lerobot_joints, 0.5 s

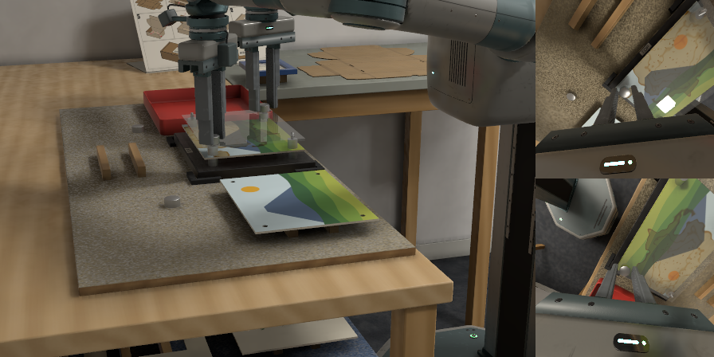R joints 111 30 -101 121 -74 81 -25, 484 -96 85, 0 0 -100, 92 38 0, 32. L joints 104 27 -98 93 103 -88 27, 628 108 85, 0 0 -100, -63 -78 0, 32. Torso joints 581. Base. Camera 882 1459 452, -24 -92 -31, -97 26 -1
{"right_j1.pos": 111.3, "right_j2.pos": 30.2, "right_j3.pos": -101.1, "right_j4.pos": 120.6, "right_j5.pos": -74.1, "right_j6.pos": 80.8, "right_j7.pos": -25.2, "right_grip.pos": 25, "left_j1.pos": 104.4, "left_j2.pos": 26.5, "left_j3.pos": -97.8, "left_j4.pos": 93.5, "left_j5.pos": 102.7, "left_j6.pos": -88.0, "left_j7.pos": 27.0, "left_grip.pos": 25, "t1.pos": 580.8, "forward.pos": 0.0, "left.pos": 0.0, "turn_left.pos": 0.0}

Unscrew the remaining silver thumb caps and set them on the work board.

{"right_j1.pos": 117.5, "right_j2.pos": 29.0, "right_j3.pos": -108.8, "right_j4.pos": 120.6, "right_j5.pos": -71.1, "right_j6.pos": 74.2, "right_j7.pos": 45.4, "right_grip.pos": 25, "left_j1.pos": 101.3, "left_j2.pos": 26.7, "left_j3.pos": -93.1, "left_j4.pos": 93.4, "left_j5.pos": 100.0, "left_j6.pos": -91.6, "left_j7.pos": -45.2, "left_grip.pos": 25, "t1.pos": 580.2, "forward.pos": 0.0, "left.pos": 0.1, "turn_left.pos": 0.0}
